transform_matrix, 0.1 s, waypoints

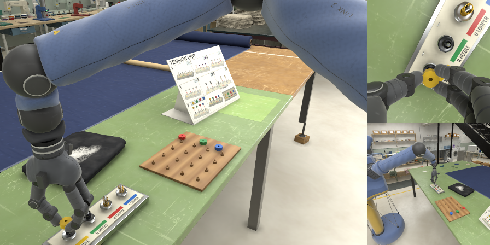R 794 -377 932, 0 0 -100, -97 -24 0, 16, tips 0 -20 176, 15 18 177, -15 19 178. Base. Camera 358 16 1422, 31 -85 -43, -94 -35 0
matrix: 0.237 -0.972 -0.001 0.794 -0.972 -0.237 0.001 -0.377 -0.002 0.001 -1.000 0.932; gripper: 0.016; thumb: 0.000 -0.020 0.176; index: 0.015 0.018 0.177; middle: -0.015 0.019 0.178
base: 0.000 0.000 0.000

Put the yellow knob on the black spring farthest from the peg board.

matrix: -0.375 -0.927 0.000 0.793 -0.927 0.375 0.002 -0.379 -0.002 0.001 -1.000 0.931; gripper: 0.002; thumb: 0.000 -0.012 0.174; index: 0.015 0.011 0.175; middle: -0.015 0.013 0.176
base: 0.000 -0.001 0.000
